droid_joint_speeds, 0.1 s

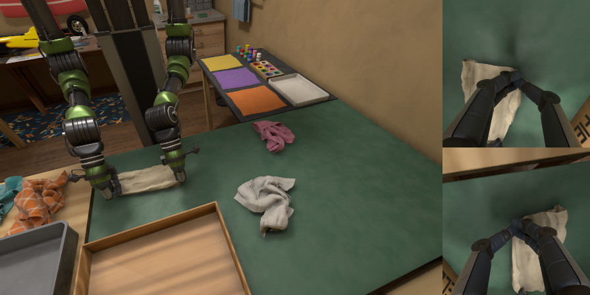R joints -10 -1 86 -10 -49 -163, 500 -157 26, -7 0 -100, -100 4 7, 0, tips 0 -3 144, 12 -1 145, -12 4 147. L joints -22 6 78 -19 -52 -146, 518 69 28, -7 0 -100, 100 7 -7, 0, tips 0 4 145, 12 1 146, -12 -4 147. Torso joints 737. Base. Camera 986 84 600, -69 21 -70, 32 95 -4

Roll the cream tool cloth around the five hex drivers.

[0.00, -0.04, 0.14, 0.01, -0.11, -0.02, 1.00, 0.000, 0.000, 0.000, 0.000, 0.000, 0.000, 0.000, 0.000, 0.000, 0.00, -0.03, 0.14, 0.03, -0.11, -0.05, 1.00, 0.000, 0.000, 0.000, 0.000, 0.000, 0.000, 0.000, 0.000, 0.000, 0.000, 0.000, 0.000, 0.00]
